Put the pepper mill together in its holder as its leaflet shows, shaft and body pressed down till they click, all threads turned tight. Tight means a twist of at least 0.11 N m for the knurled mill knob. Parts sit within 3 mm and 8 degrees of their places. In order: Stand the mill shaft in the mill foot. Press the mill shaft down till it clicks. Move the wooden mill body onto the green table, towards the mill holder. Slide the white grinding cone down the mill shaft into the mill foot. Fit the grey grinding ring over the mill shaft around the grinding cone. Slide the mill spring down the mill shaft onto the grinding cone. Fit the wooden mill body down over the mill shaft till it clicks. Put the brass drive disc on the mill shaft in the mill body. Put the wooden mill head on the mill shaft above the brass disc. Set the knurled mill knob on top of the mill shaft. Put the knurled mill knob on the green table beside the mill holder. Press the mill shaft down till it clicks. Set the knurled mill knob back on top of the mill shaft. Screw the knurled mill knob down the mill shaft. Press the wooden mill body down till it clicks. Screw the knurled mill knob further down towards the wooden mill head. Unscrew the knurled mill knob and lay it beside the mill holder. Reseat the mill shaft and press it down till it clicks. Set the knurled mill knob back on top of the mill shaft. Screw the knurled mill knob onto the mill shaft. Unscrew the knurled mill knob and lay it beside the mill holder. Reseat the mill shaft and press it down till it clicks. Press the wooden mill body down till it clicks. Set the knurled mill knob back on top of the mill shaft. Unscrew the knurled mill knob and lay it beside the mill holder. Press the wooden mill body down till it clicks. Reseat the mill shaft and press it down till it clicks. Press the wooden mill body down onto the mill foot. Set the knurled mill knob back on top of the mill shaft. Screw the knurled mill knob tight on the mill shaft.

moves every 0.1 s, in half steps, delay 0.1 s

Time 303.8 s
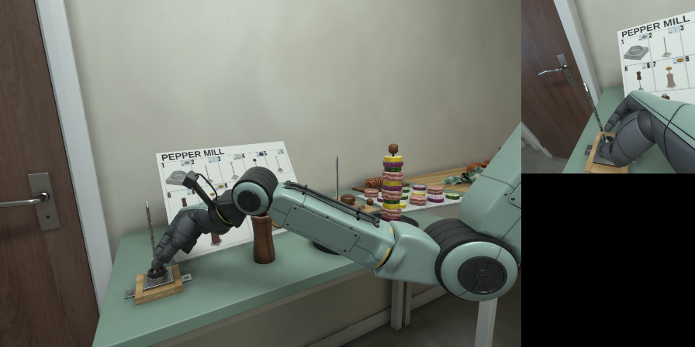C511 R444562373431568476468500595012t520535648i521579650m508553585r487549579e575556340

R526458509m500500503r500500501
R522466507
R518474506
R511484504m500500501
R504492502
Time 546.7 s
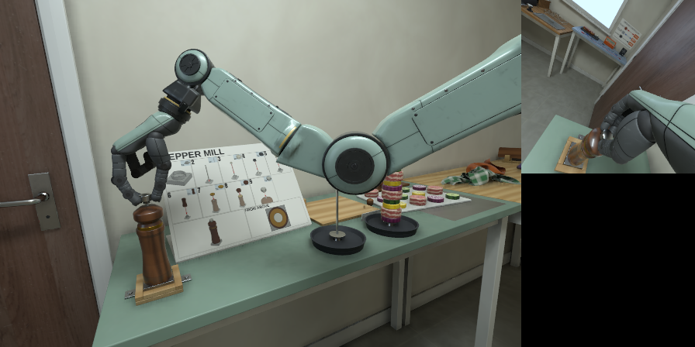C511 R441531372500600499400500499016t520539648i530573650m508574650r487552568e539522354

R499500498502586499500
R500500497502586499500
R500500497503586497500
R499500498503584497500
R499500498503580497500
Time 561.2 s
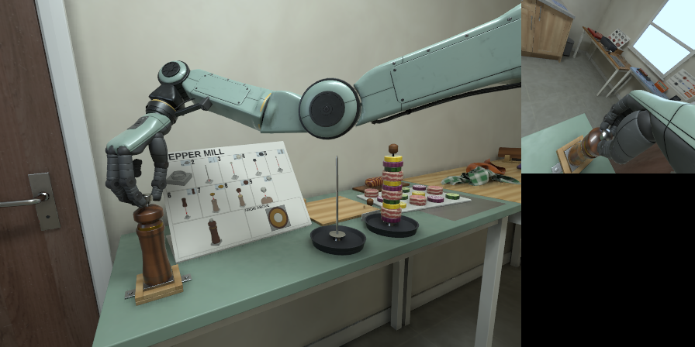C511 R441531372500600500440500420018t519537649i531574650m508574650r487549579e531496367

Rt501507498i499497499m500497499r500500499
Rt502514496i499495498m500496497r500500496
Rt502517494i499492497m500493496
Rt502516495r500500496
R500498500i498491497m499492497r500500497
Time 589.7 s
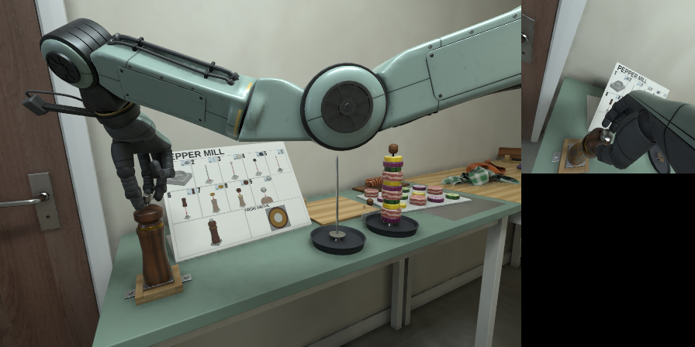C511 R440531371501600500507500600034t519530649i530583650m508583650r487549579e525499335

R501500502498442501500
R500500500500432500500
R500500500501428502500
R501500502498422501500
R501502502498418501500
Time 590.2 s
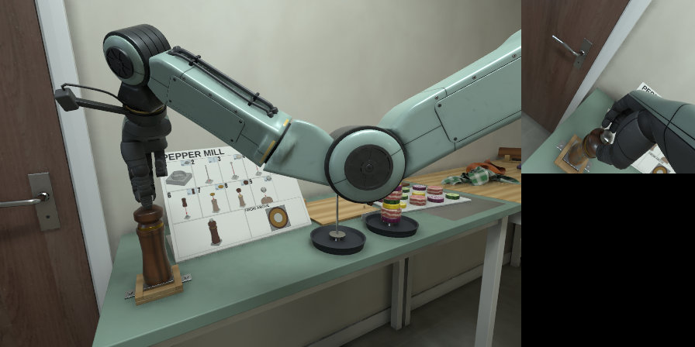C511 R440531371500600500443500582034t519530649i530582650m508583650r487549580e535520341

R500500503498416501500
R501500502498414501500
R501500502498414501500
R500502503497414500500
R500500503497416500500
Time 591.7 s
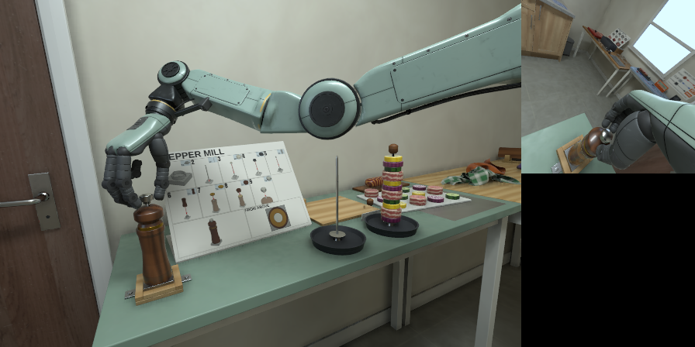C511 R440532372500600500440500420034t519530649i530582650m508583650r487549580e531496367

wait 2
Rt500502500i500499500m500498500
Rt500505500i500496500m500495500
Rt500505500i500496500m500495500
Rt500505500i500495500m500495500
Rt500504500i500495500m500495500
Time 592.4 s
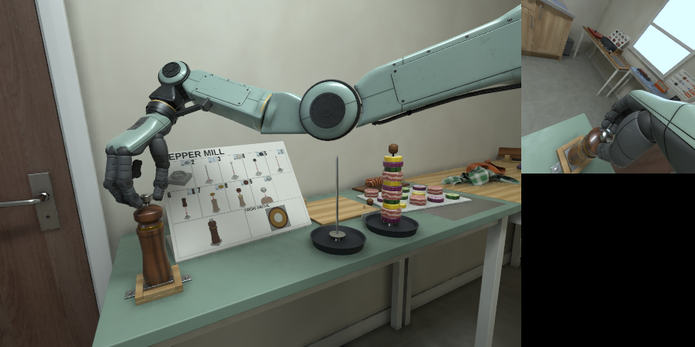C511 R440531372500600500440500420025t519534649i530579650m508578650r487549580e531496367

Rt500504500i500495500m500495500
Rt500504500i500495500m500494500
Rt500499500i501500500m500498500
Rt501506498i500498499m500498498r500500499
Rt501513496i499496498m500496497r500500496
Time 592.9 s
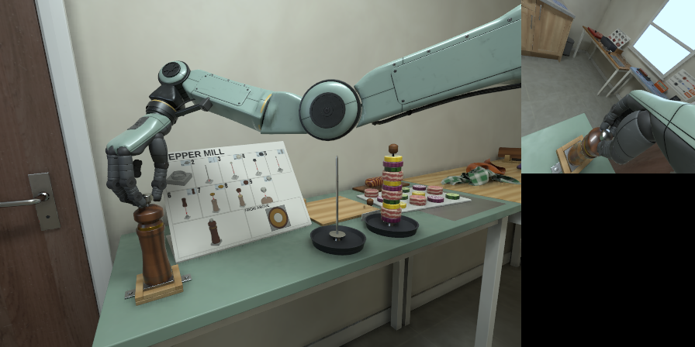C511 R440531372500600500440500420018t519536649i531574650m508573651r487549580e531496367

Rt501515496i499494498m500495497
Rm500494498r500500496
Rr500500497
Rr500500497
Ri499494498r500500497
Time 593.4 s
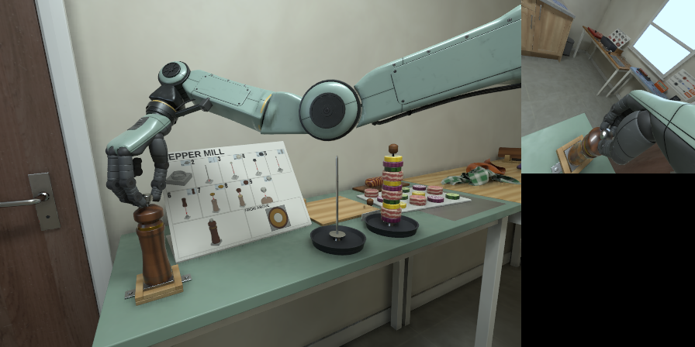C511 R440531372500600500440500420016t520539648i531574650m508573650r487549574e531496367

R500500500500504500500t501513496m499493497r500501497
R500500500500520500500i498493498r500501497
R500500500500538500500t501514496r500501497
R500500500500544500500r500501497
R502500499500552500500
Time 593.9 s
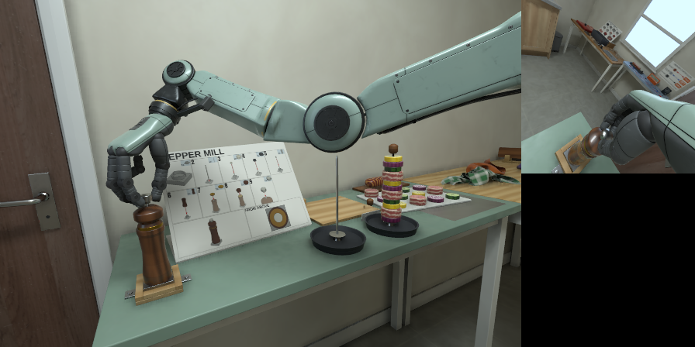C511 R440532372500600500428500431016t520539648i531574650m508573649r487550570e534503366

R502500499500564500500
R502500499500570500500r500501499
R499500498502574499500
R499500498502580499500
R500500497502584499500
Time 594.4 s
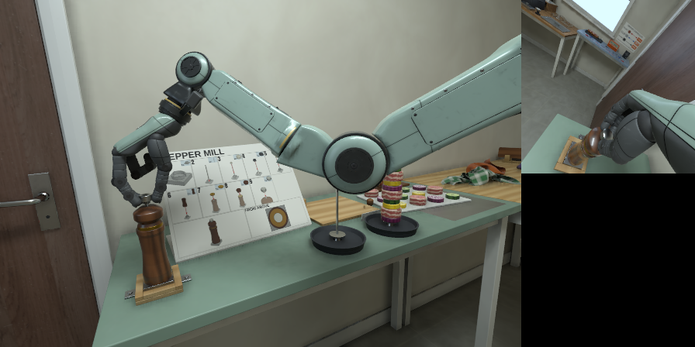C511 R441532372500600500401500485016t520539648i530574650m508573649r487551567e539519357

R500500497502586499500
R499500498502586499500
R499500498502586499500
R499500498503584497500
R499500498503582497500t500514496
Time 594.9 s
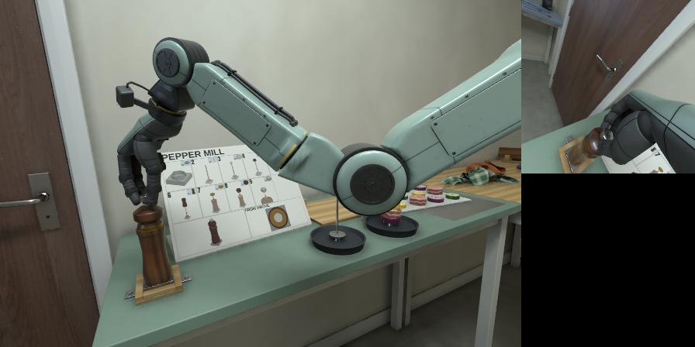C511 R441532372499600499428500569016t520539648i530574650m508573649r487551567e536521342

R499500498502578499500
R499500498502572499500
R502500499502566496500
R502500499502558496500
R500500500502550499500
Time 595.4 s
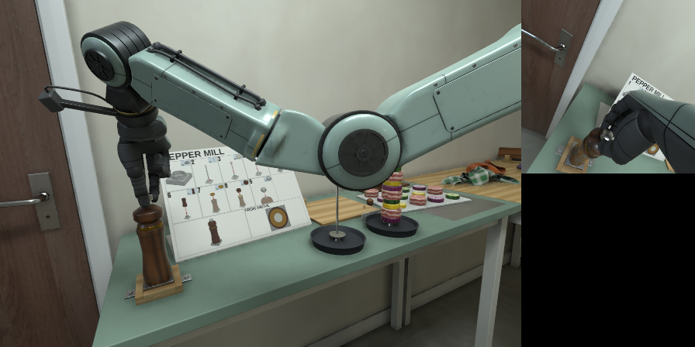C511 R441532371499600499484500599016t519539648i530574650m508573649r487551567e529509336

R500500500502540499500
R500500500499520498500
hold
R501500502500500500500
hold
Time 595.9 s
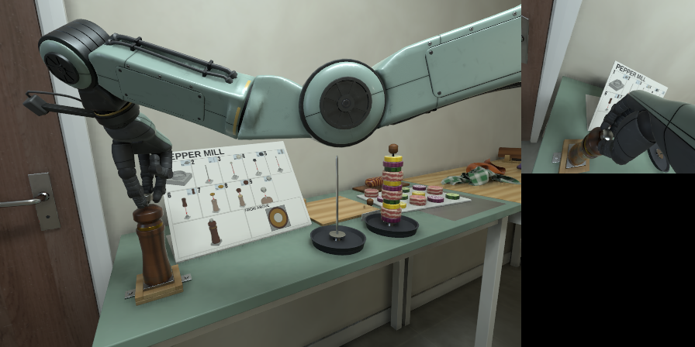C511 R441532371500600500513500599016t519539648i530574650m508573649r487551567e524496335

Rt500508498i500496499m500496499
Rt500501500i500499500m500499500
Rt500499500i500501500m500501500
R500500500
Rt500500499i500501500m500501500
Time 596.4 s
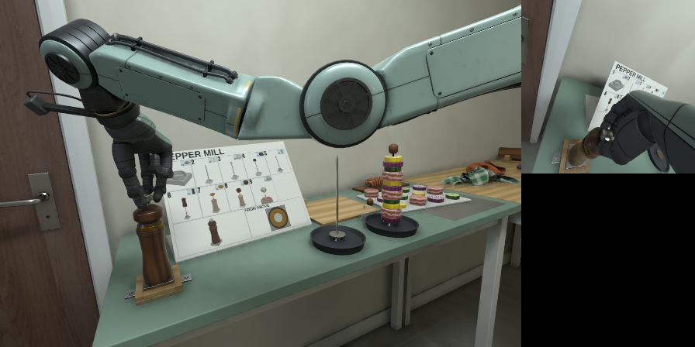C511 R441532371500600500513500599019t519537648i531575650m508574650r487551567e524496335

Rt500499500i500501500m500501500
Rt500496500i500505500m500504500
Rt500492500i500508500m500509500r500498505
Rt500494500i500506500r500497507
Rm500504500r500497508
Rr500499507
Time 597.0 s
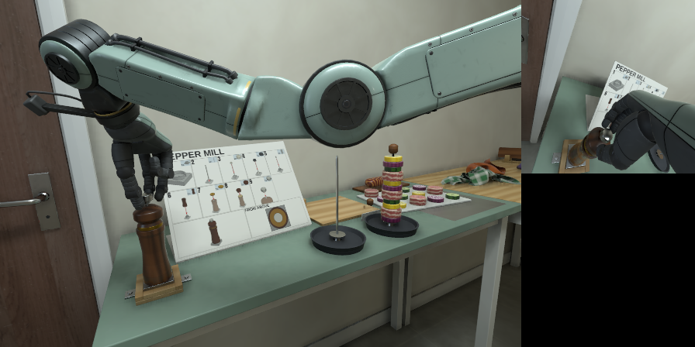C511 R441532371500600500513500599034t519530648i531583650m508583650r487548574e524496335

Rr500500505
hold
Rr500500502
R500500500500492500500
R500500500500472500500
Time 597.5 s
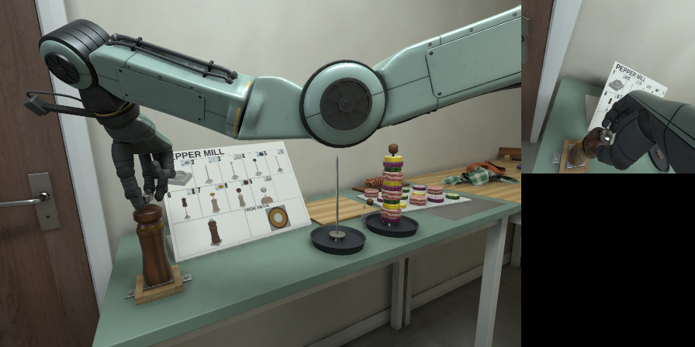C511 R440531371500600500511500599034t519529648i531583650m508582650r487548580e524498335

R500500500500456500500t501500500
R500500500500450500500
R501500502500440500500
R501502502500430500500
R501500502498424501500
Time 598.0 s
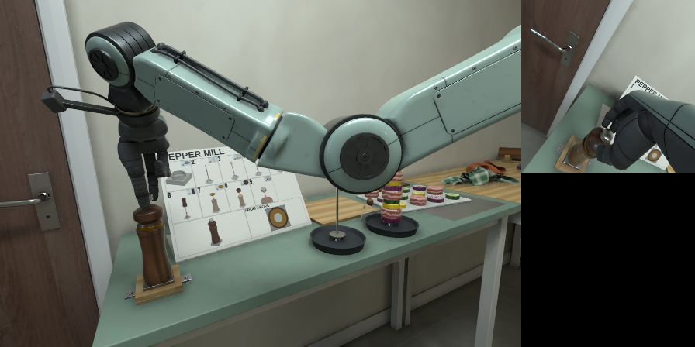C511 R440532371500600500465500594034t520529648i531583650m508582650r487548580e530512337

R501500502498420501500
R501500502498418501500
R500500500498416501500
R498500501498414501500
R500500503497414500500
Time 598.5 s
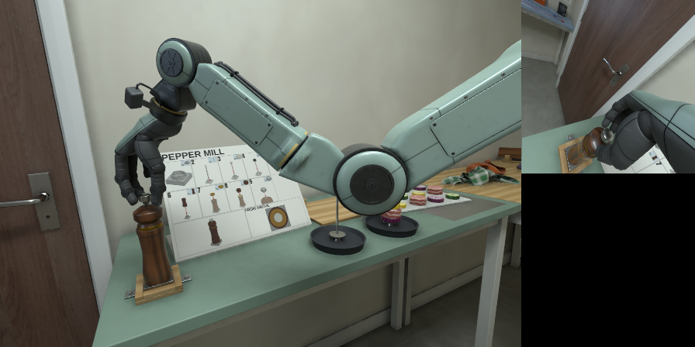C511 R441532371500600501405500533034t520529648i531583650m508582650r487548580e539523349

R500500503497414500500
R500500503497416500500
R500500500497422500500
R500500500497426500500
R500498500497430500500
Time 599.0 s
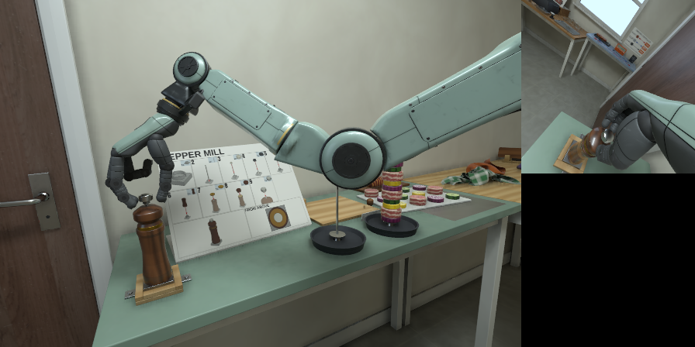C511 R441532372500600501407501463034t520529648i531583650m508582650r487548580e538517359

R498498501497438500500
R501498502497448500500
R500498500497456500500
R500498500499472498500
R503498500500490500500
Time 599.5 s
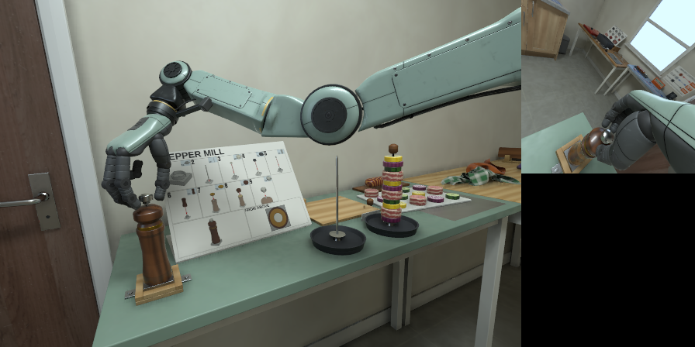C511 R440531372500600500439500421034t520529648i531583650m508582650r487548580e531496367

R502500499
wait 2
Rt500501500i500499500m501499500
Rt500504500i500496500m501495500
hold
Rt500504500i500495500m500495500
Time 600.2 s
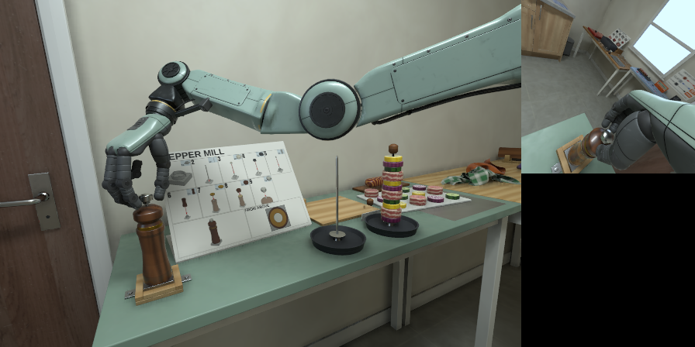C511 R440532372500600500440500420032t520530648i531581650m508581650r487548580e531496367

Rt500504500i500495500m500495500
Ri500495500m500495500
Rt500503500i500495500m500495500
Rt500499500i500495500m500499500
Ri500495500
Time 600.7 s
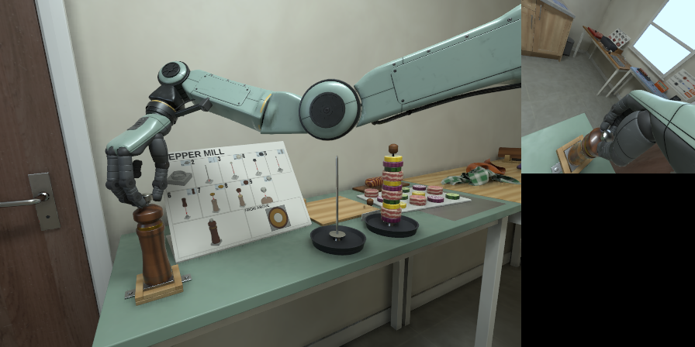C511 R440532372500600500440500420020t520535649i531574650m509574650r487548580e531496367

Ri500497500
Rt500507499i500499499m499496499r500500499
Rt501512498i499497499m499494498r500500496
Rt500509498i499499499m500496498
Rt500508498i499497499m500496498r500500496
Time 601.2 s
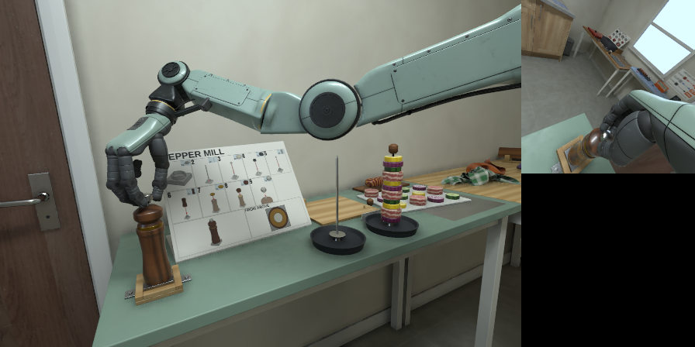C511 R440532372500600500440500420017t520536649i531572650m508573650r487548577e531496367

Rt500509498i499495498m500495498r500500497
Rt500510497m500494498r500500497
Rr500500497
R500500500500502500500t501511497r500501497
R500500500500518500500r500501497
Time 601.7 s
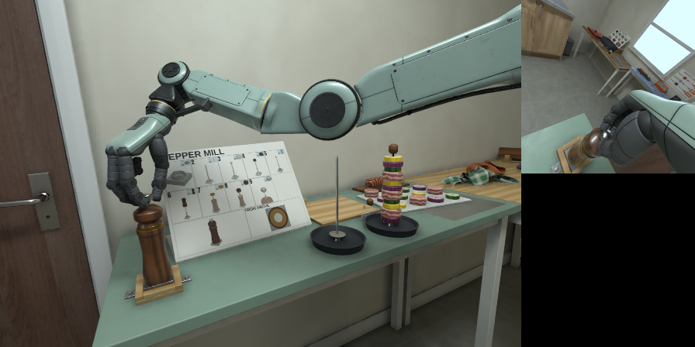C511 R440532372500600500440500420016t520536648i530571650m509573650r487548572e531497367

R500500500500536500500i499495498r500501497
R501500502500544500500t501512497i499494498m499493497r500501497
R502500499500552500500t501514496r500501498
R502500499500564500500i499493498m499492497r500502499
R502500499500570500500r500502499
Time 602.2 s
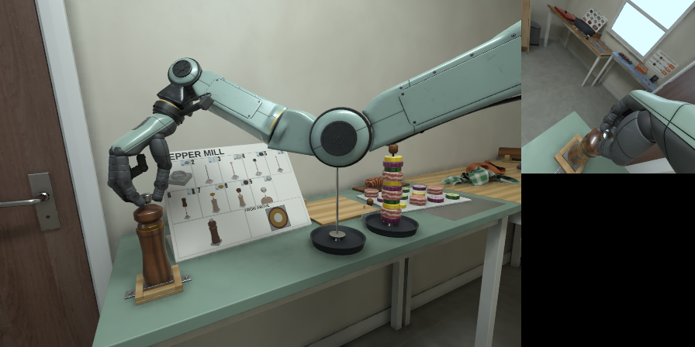C511 R440532372500600500416500445016t520537648i531571649m508572650r487550568e536510363

R499500498500574500500
R499500498502580499500
R502500499502582499500
R500500497502584499500
R499500498502586499500
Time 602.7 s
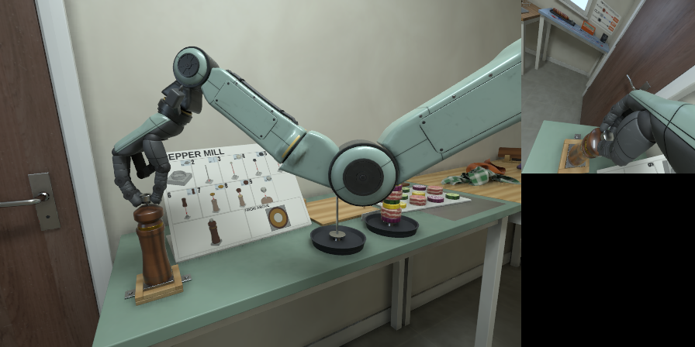C511 R441532372500600499403500524016t520537648i531571650m508572650r487552567e539523350

R499500498502586499500
R500500497503584497500
R500502497503582497500
R499500498503578497500
R499500498500574497500
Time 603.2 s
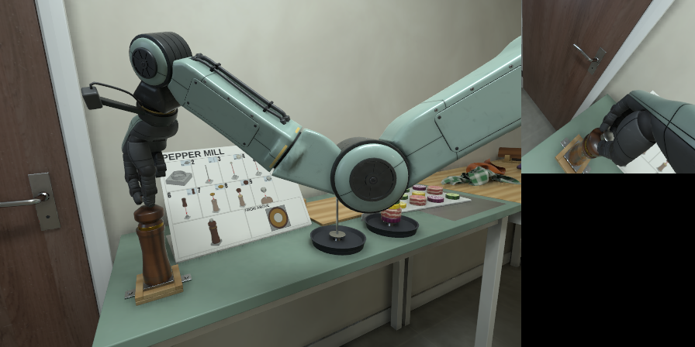C511 R441532372499600499445500583016t520537648i531571650m508572650r487552567e535519340

R499500498500568497500
R500500497502558496500
R500500497502550499500
R502500499502540499500
R500500500502522499500
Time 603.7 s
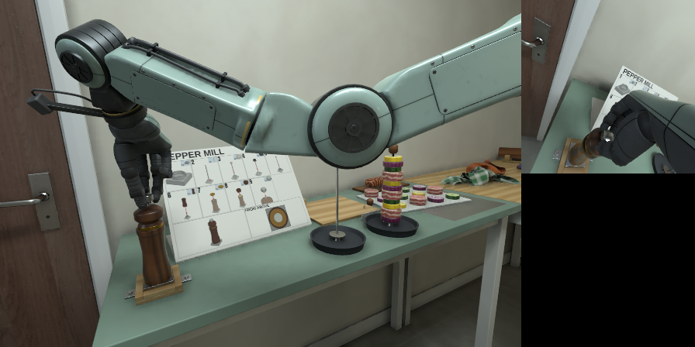C511 R440532371499600500503500600016t520537648i531571650m508572650r487552567e526501335

R500500500
hold
hold
Rt500509498i499496499m500495498
Rt500502500i500499500m500499500
Rt500499500i500501500m500501500
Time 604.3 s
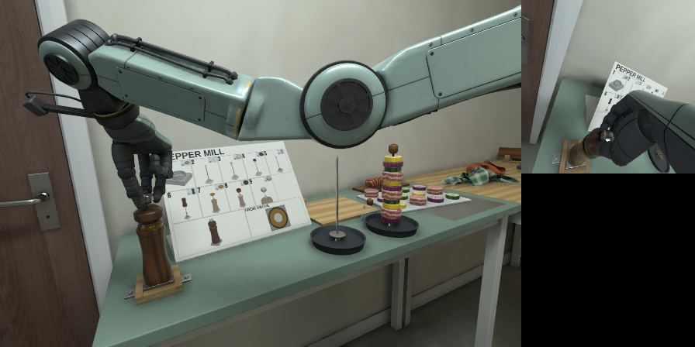C511 R441532371500600501513499599017t520536648i531571650m508572650r487552567e524497335

hold
Rt500499500i500501500m500501500
Ri500501500m500501500
Rt500496500i500504500m500504500
Rt500493500i500510500m500510500r500498504
Rm500508500r500497507
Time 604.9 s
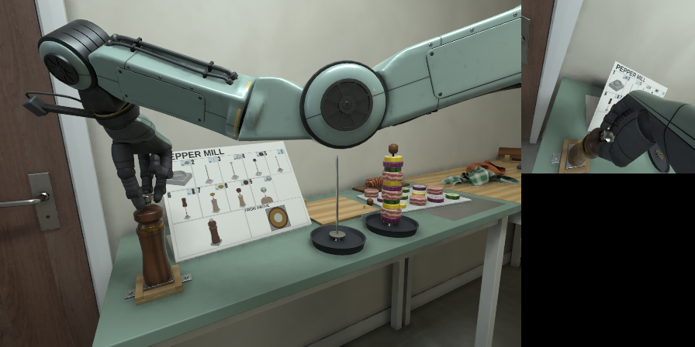C511 R441532371500600501513499599027t520532649i531577650m508578650r487552568e524497335

Rt500497500i500506500r500497508
Rt500501500r500499507
Rr500499505
Rt500501500r500500504
hold
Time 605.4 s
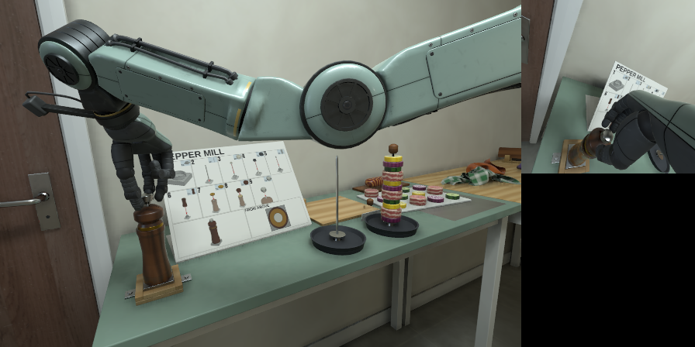C511 R441532371500600501513499599034t520530649i531583650m508583650r487548578e524497335

R500500500500494500500
R500500500497474500500
R500500500498458501500
R501500502500450500500
R501500502500440500500
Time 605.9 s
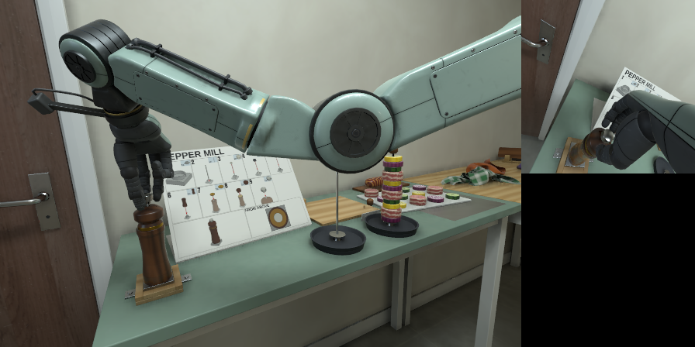C511 R441532371500600500484500599034t520530649i531583650m508583650r487549580e528508336

R500500500500430500500
R501500502500424500500
R501500502498420501500
R501500502498416501500
R500500503498414501500
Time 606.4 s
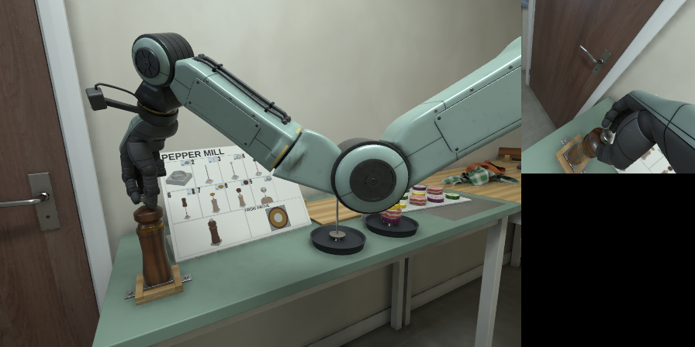C511 R441532371501600501421500562034t520530649i531583650m508583650r487549580e537522344

R498500501498416501500
R500500500497416500500
R501500502497416500500
R500500503497418500500
R498500501496424501500
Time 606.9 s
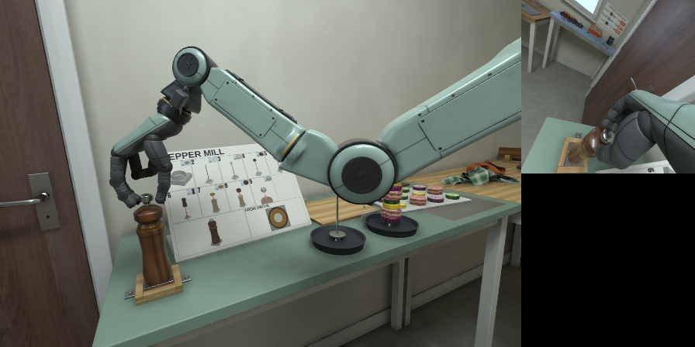C511 R441532372500600502400501493034t520530649i531583650m508583650r487549580e539521354

R498500501496428501500
R501500502497430500500
R500498500497438500500
R500498500499448498500
R500498500499456498500
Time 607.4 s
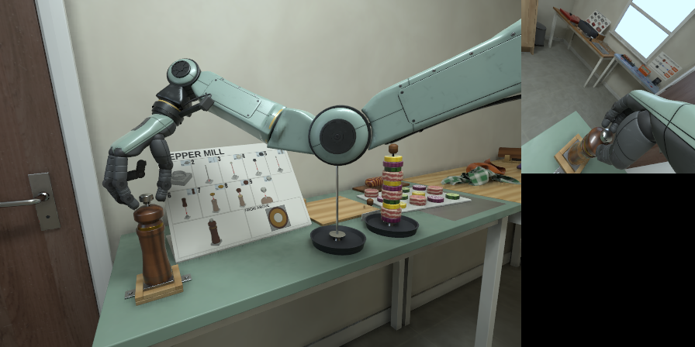C511 R440532372500600501428500430034t520530649i531583650m508583650r487549580e533503365

R500498500497462500500
R501498502498478501500
R501498502500494500500
hold
hold
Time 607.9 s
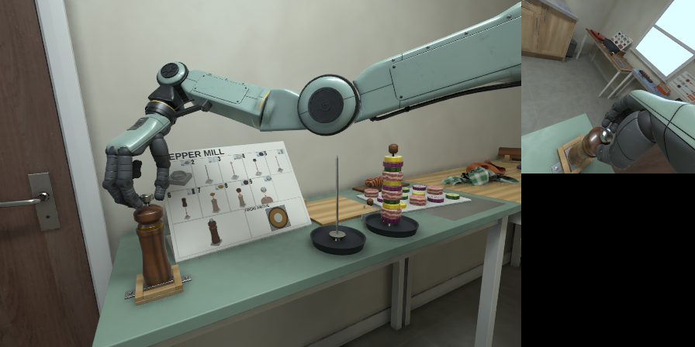C511 R441531372500600500442500418034t520530649i531583650m508583650r487549580e531494367

Rm500499500
Rt500504500i500496500m500496500
Rt500505500i500495500m500494500
Ri500495500m500494500
Rt500504500i500495500m500494500
Rt500504500i500495500m500494500
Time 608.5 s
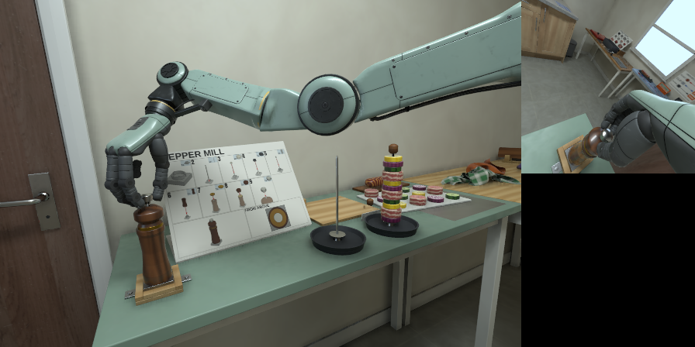C511 R440531372500600500442500419024t520534649i531578650m508577650r487549580e531494367

Ri500495500m500494500
Rt499501500i500495500m500494500
Rt500504499i499498500m500498499
Rt501512497i499496498m500495497r500500497
R500502500t502521494i498493497m500493496r500500496
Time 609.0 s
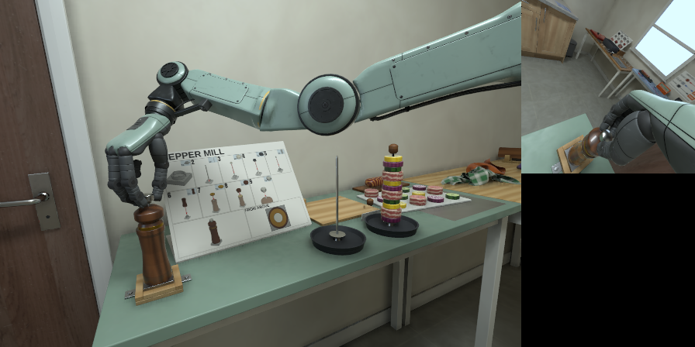C511 R440531372500600500442500419017t520536649i531573650m508572650r487549579e531494367

Rt502521493i499491496m500491495
Rt501521494i499490497m499490496r500500497
Rt501520494r500500497
Ri498490497r500500497
Rr500500497
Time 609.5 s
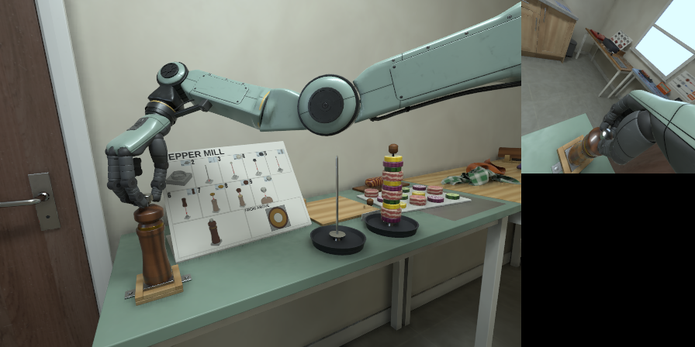C511 R441532372500600500442500419015t520538648i531573650m507571650r487549573e531494367

Rr500501497
R500500500500512500500
R500500500500532500500r500501497
R500500500500544500500
R502500499500552500500
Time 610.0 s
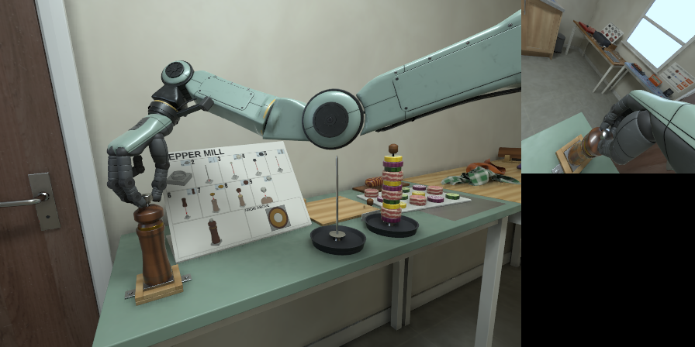C511 R440532372500600500426500432015t520538648i531573650m507571650r487550569e534504365

R502500499500558500500r500501498
R500500497500558500500
R500500497502552499500
R500500500502534499500
hold
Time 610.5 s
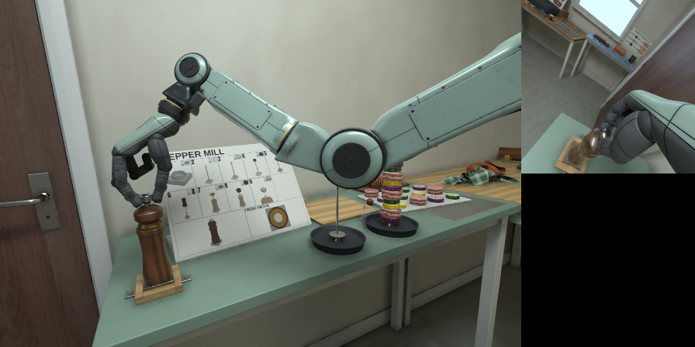C511 R441532372500600500403500474015t520538648i531573650m507571650r487551567e538517359

hold
R500500500500512500500
R500500500500526500500
R502500499500532500500
R499500498500536500500
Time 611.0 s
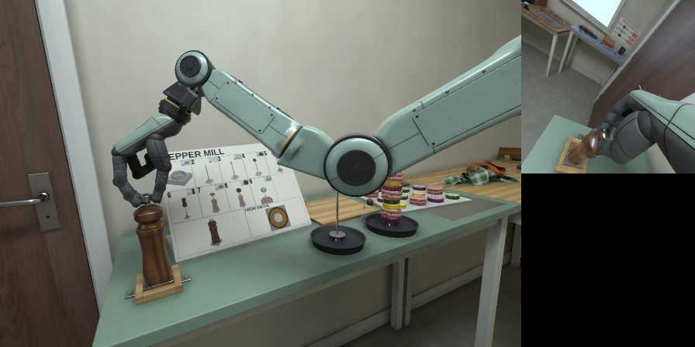C511 R441532372500600499401500488015t520538648i531573650m507571650r487551567e539519357

R499500498502538499500
R500500500502538499500
R500500500501534502500
R502500499501526502500
R500500500502516499500
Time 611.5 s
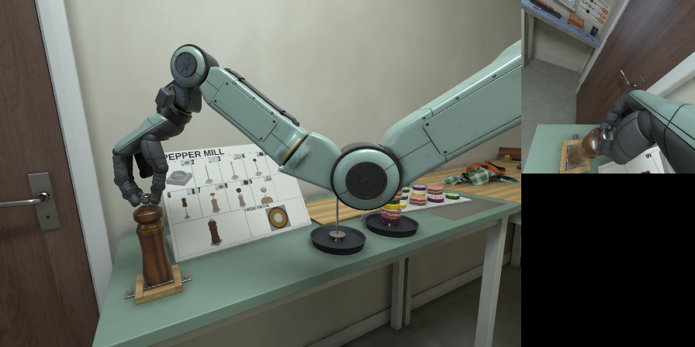C511 R441532372499600500403499524015t520538648i531573650m507571650r487551567e540524351

hold
hold
hold
R502500499500512500500
R502500499500526500500
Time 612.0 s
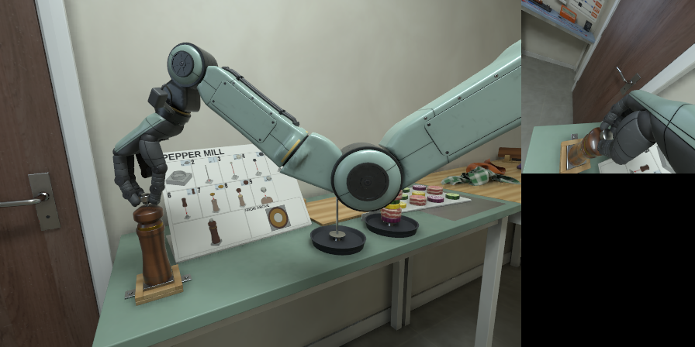C511 R441532372500600500405500531015t520538648i531573650m507571650r487551567e539523350

R499500498500532500500
R499500498500536500500
R500500500502538499500
R500502500502538499500
R499502498500534500500
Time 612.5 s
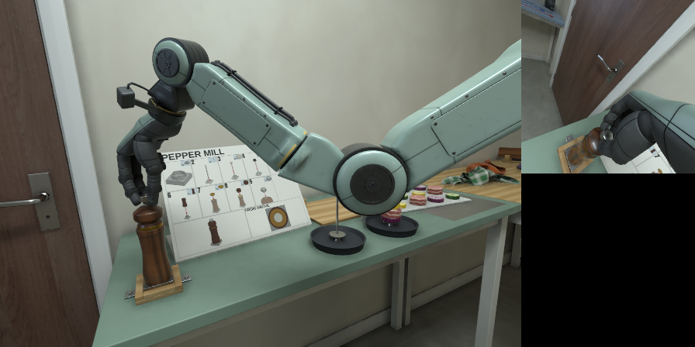C511 R441532372500600500419500558015t520538648i531573650m507571650r487551567e538523345

R500500500500528500500
R500500500502516499500
hold
hold
R500500500500512500500
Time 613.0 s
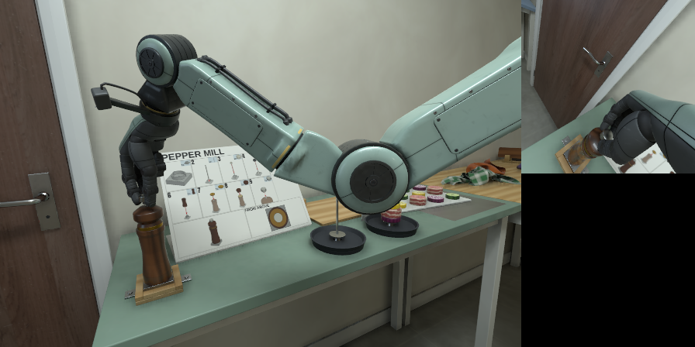C511 R441532372500600500430500571015t520538648i531573650m507571650r487551567e536521342

R500500500500524500500
R500502500500526500500
R500500497500524500500
R502500499500514500500
hold
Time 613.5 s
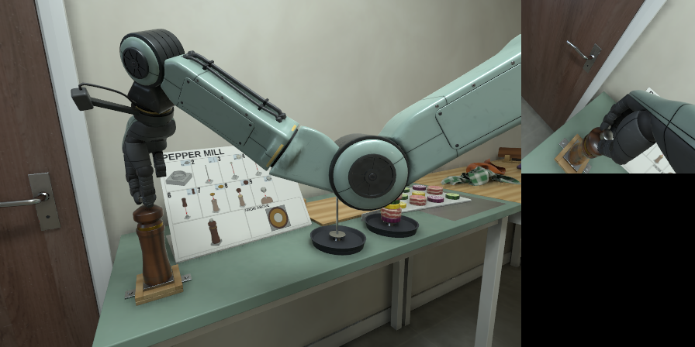C511 R441532371500600500446500584015t520538648i531573650m507571650r487551567e534518339

hold
hold
R498500501500512500500
R497500500500524500500
R499502498500526500500
R502500499502524499500
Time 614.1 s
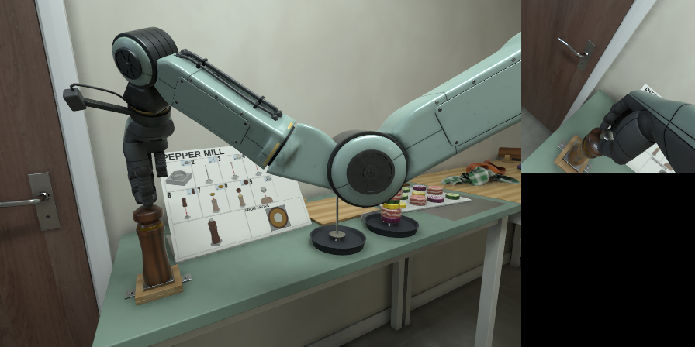C511 R441532372500600500454500589015t520538648i531573650m507571650r487551567e533517338

R500500500502516499500
hold
R500500500
hold
R500500500500502500500
